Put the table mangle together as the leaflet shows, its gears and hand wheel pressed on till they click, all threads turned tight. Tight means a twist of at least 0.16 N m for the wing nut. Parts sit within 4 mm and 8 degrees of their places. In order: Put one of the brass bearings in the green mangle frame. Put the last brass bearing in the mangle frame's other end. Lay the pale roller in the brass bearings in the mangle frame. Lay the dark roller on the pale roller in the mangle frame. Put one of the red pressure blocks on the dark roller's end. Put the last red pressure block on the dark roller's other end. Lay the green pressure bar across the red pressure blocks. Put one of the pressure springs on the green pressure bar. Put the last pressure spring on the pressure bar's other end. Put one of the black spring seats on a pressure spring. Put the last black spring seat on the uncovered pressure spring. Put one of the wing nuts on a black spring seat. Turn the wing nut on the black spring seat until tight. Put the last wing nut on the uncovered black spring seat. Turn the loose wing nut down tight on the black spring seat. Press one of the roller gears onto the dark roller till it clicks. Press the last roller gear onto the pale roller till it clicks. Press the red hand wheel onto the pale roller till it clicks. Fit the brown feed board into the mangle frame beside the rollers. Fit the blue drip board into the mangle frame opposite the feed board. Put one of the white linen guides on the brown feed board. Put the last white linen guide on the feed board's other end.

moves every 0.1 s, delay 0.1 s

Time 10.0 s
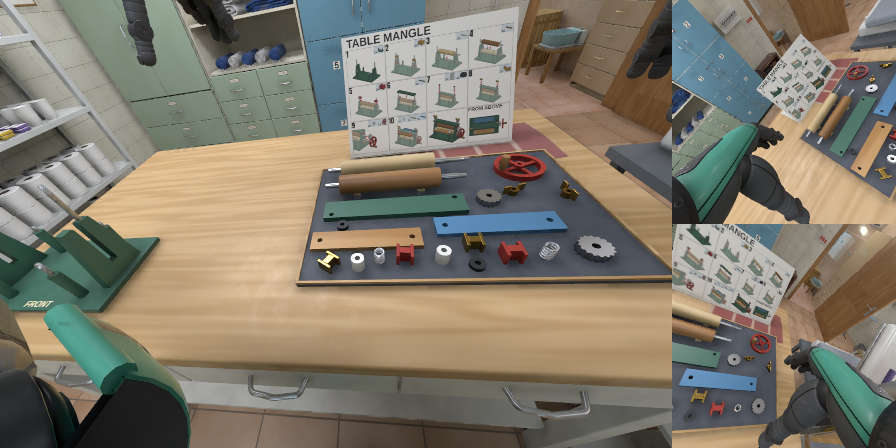C542 R572525313500600500550501587096t515488623i521606624m504606625r487607622l472604602e605509227 L458503342500600500451500413096t515512623i521394624m504394625r487393622l472396602e394515294 E530528

hold
E490506
E464521
E431541
E405556
E398561
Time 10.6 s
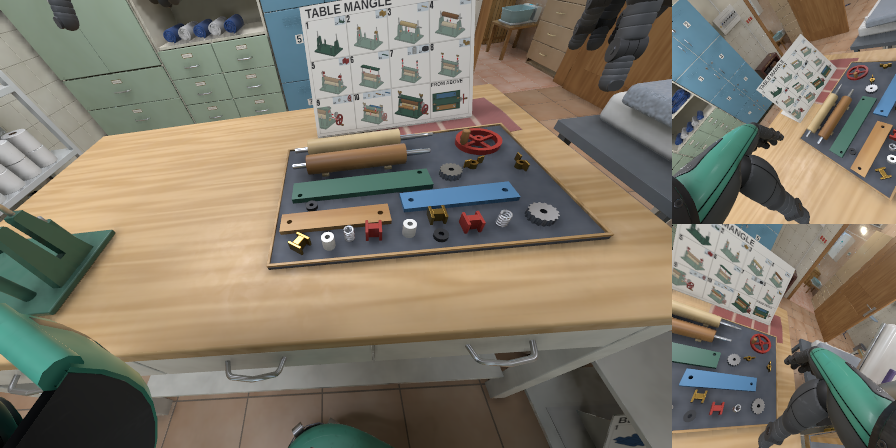C549 R557523324500600500535501593096t515488623i521606624m504606625r487607622l472604602e604507245 L440501335500600500466500406096t515512623i521394624m504394625r487393622l472396602e385513277 E521534

E413552
E444533
hold
hold
hold
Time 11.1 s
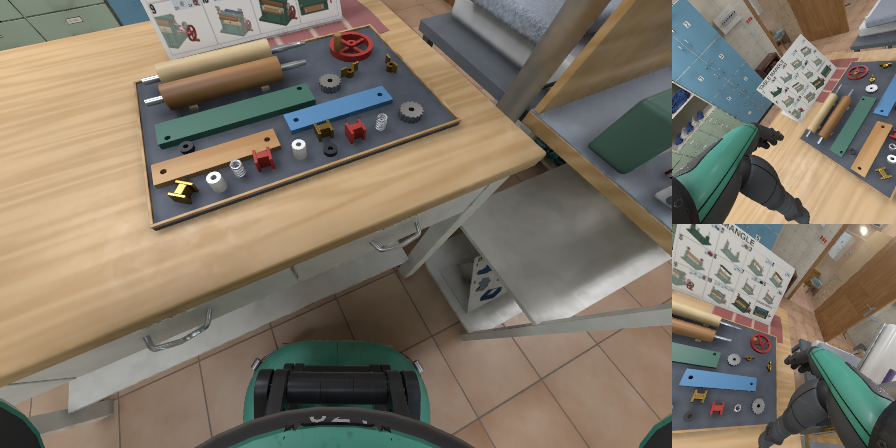C563 R521519342500600499502501600096t515488623i521606624m504606625r487607622l472604602e592503283 L407497312501600500499500400096t515512623i521394624m504394625r487393622l472396602e375509239 E500546

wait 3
Lt502493501i500501500m500509500r499489496l497494496
Lt503480502i501507502m500521501r497481491l496494496
Lt504474502i501517504m500520500r497481491l495495496
Lt503475500i500519503m500518500r498484491l496495496
Lt502485499m500516499r499490494l497495496
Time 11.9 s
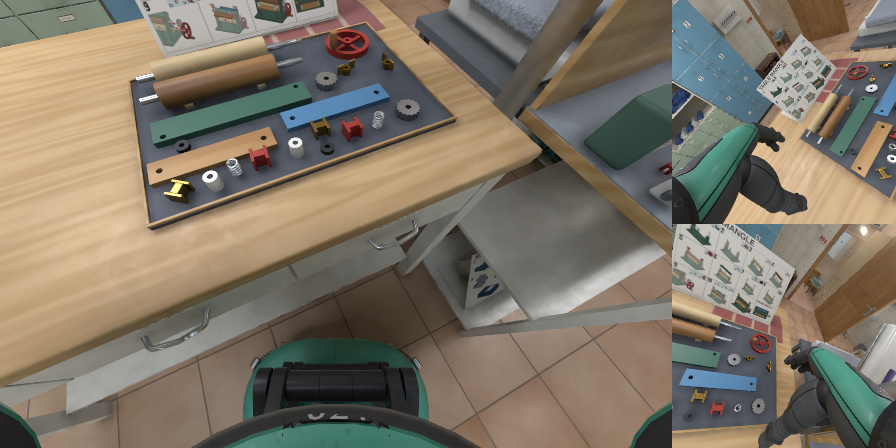C563 R521519342500600499501501600096t515488623i521606624m504606625r487607622l472604602e592503283 L407497312501600500500500400073t518495625i522402626m504411626r485376614l468392600e374509239 E500546

Li500508500
Li500507500l498495495
Li500507499m500502500l498495495
Li500506499l498495495
Li500505498l498495495
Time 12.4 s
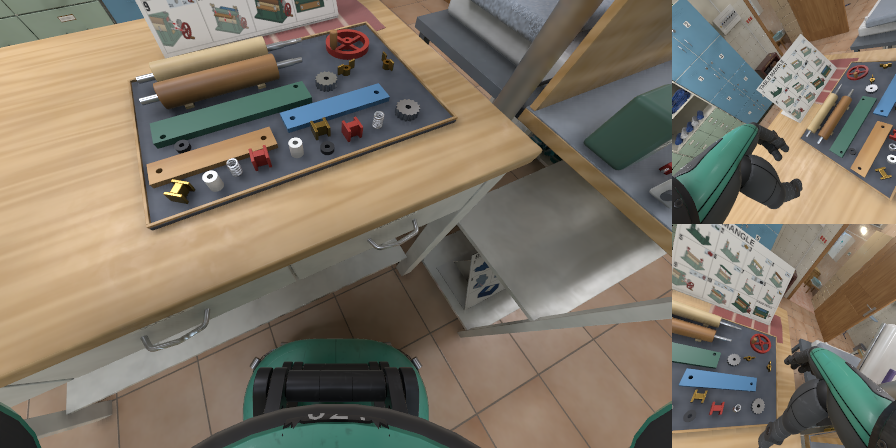C563 R521519342500600499501501600096t515488623i521606624m504606625r487607622l472604602e592503283 L407497312501600500500500400041t520480624i521421628m504427625r484366608l466388597e374509239 E500546

Li500505498l498495495
Ll498495495
Rt501506501i500499500m500492500r499509497l498505497 Ll498495495
Rt503519502i501494502m500479501r498519491l496507495 Ll498495495
Rt504526502i501483504m500480500r497519491l495505496 Ll498495495
Rt504525500i500482503m500482500r498517490l495505496 Ll499495495
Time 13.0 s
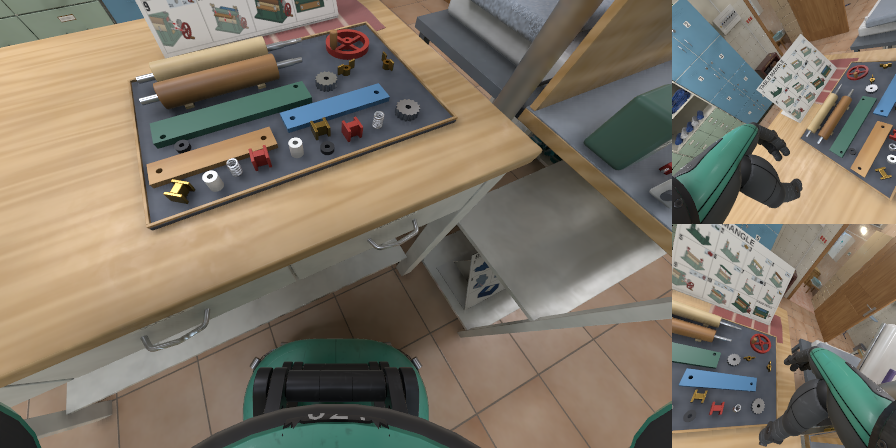C563 R521519342500600499501501600096t515491624i521605625m504602625r487612620l471607601e592503283 L407497312501600500500500400038t520480624i521428625m504427625r484366608l464383593e374509239 E500546

Ri500488502m500484499r499511493l496505496 Ll499496494
Ri500493500 Ll499496495
Ri500493500l498505495
Rl499505495 Ll499497496
Ri499494499l499505495 Ll499499498
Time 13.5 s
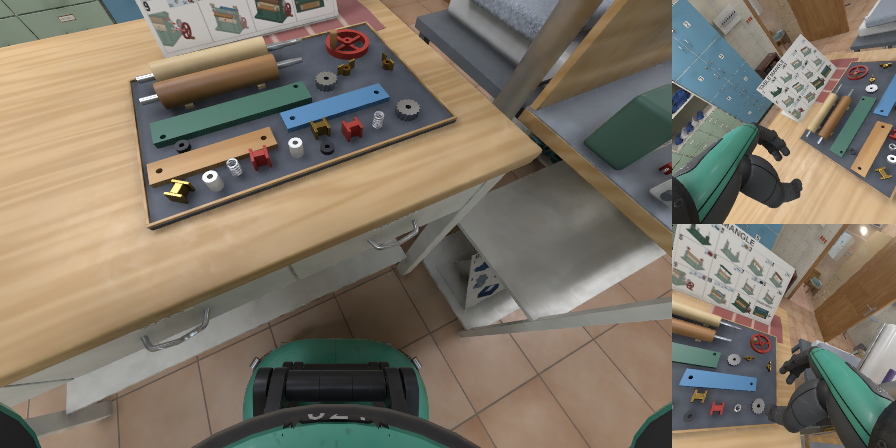C563 R521519342500600499501501600044t520520625i522584628m504574625r485634608l466611597e592503283 L407497312501600500500500400038t520480624i521428625m504427625r484366608l462377585e374509239 E500546

Ri500495499l498505495
Ri500496498l498505495 Ll499499498
Ri500495498l498505495
Rl498505495 Ll499497496
R500499500l498505495 L500499500
R500495499l498505495 L500496499
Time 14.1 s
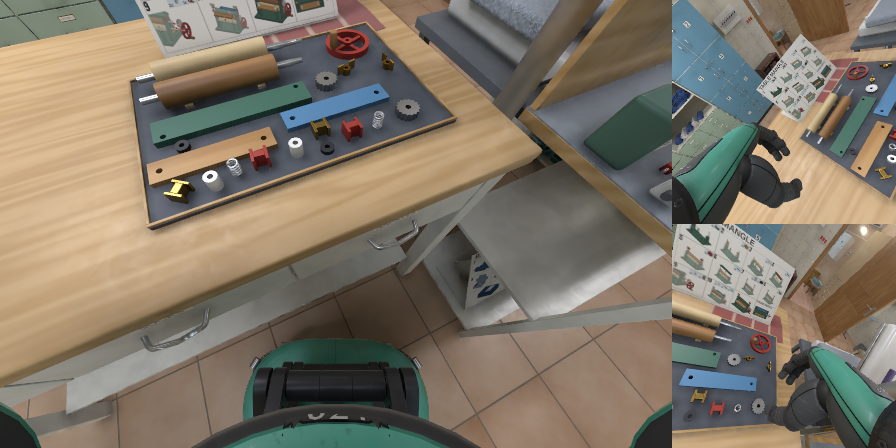C563 R521519342500600499501501600038t520520625i521573625m504573625r485634608l464616593e592503283 L407497312501600500500500400037t520480624i521428625m504427625r484366608l462377586e374509239 E500546

R500489498l499505494e499492497 L500490498l500499499e500494501
R500483498501500500500l499504494e499485495 L500483497501500500500e500488500
R500477498l499504495e499478493 L500478497e500481499
R500476497l498504494e498476492 L501476497e501478499
R500472499e496473492 L501472499l500501500e502475501
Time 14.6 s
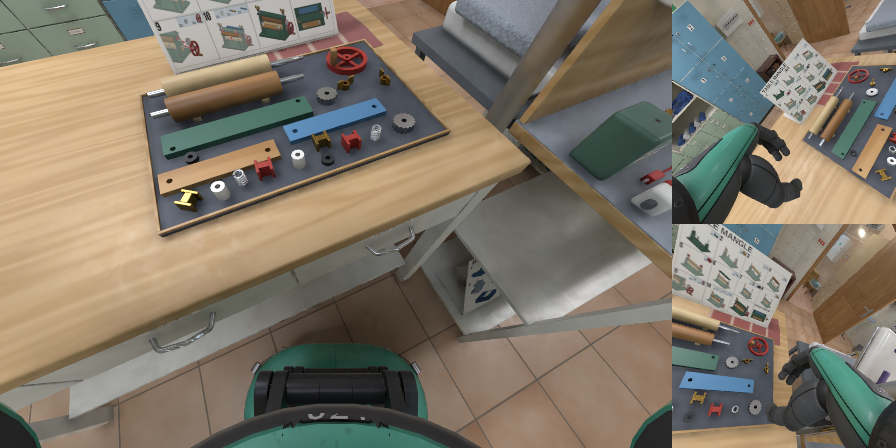C561 R521519344500600500501500600038t520520625i521573625m504573625r485634608l463622587e591504285 L407497314501600501500501400037t520480624i521428625m504427625r484366608l461375584e375511242 E500546

R500474500l499501498e496474493 L500474500e502476500
R500477501l499502497e498476493 L500477501l500501501e501477498
R500478500e498476493 L500478500e501477497
R500477500e498475492 L500477500e501477497
R500477499e498475493 L500477500e501477497
